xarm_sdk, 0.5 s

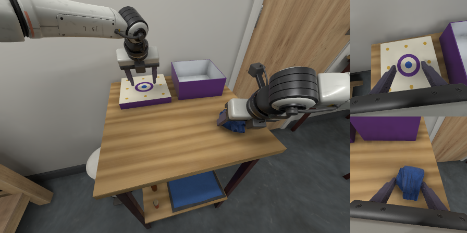R 485 -201 17, 52 -2 -85, -3 -100 0, 80. L 683 134 67, 49 11 -87, 22 -98 0, 80. Base. Head 0 44. Camera 152 0 367, 72 0 -69, 0 -100 0
right.set_servo_cartesian([485.2, -201.3, 16.6, 179.8, -31.3, -1.4])
right.set_gripper_position(529)
left.set_servo_cartesian([682.6, 134.1, 67.4, -179.7, -29.9, 12.4])
left.set_gripper_position(535)
base.move(0.0, 0.0, 0.0)
head.move(-0.2, 43.9)

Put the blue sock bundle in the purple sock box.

right.set_servo_cartesian([484.9, -201.3, 16.0, 180.0, -31.0, -1.4])
right.set_gripper_position(246)
left.set_servo_cartesian([682.7, 134.1, 67.7, -179.8, -30.1, 12.3])
